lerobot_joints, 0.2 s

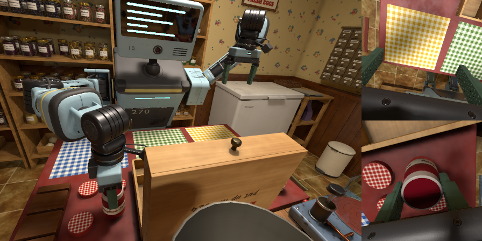R joints 137 26 -96 67 -79 94 -49, 636 -191 76, 0 0 -100, 100 0 0, 52. L joints 15 136 53 95 -42 106 -138, 408 287 321, 0 0 -100, 0 -100 0, 110. Torso joints 311. Base. Camera 978 -168 468, -83 34 -45, 32 94 11
{"right_j1.pos": 136.9, "right_j2.pos": 25.7, "right_j3.pos": -96.2, "right_j4.pos": 66.8, "right_j5.pos": -78.6, "right_j6.pos": 94.4, "right_j7.pos": -49.0, "right_grip.pos": 47, "left_j1.pos": 14.9, "left_j2.pos": 136.4, "left_j3.pos": 53.3, "left_j4.pos": 95.0, "left_j5.pos": -42.0, "left_j6.pos": 106.0, "left_j7.pos": -138.4, "left_grip.pos": 100, "t1.pos": 310.5, "forward.pos": 0.0, "left.pos": 0.0, "turn_left.pos": 0.0}

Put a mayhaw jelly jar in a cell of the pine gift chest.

{"right_j1.pos": 139.1, "right_j2.pos": 24.9, "right_j3.pos": -95.1, "right_j4.pos": 65.0, "right_j5.pos": -77.6, "right_j6.pos": 97.2, "right_j7.pos": -49.6, "right_grip.pos": 37, "left_j1.pos": 14.9, "left_j2.pos": 136.4, "left_j3.pos": 53.3, "left_j4.pos": 95.0, "left_j5.pos": -42.0, "left_j6.pos": 106.0, "left_j7.pos": -138.4, "left_grip.pos": 100, "t1.pos": 310.6, "forward.pos": 0.0, "left.pos": 0.1, "turn_left.pos": 0.0}
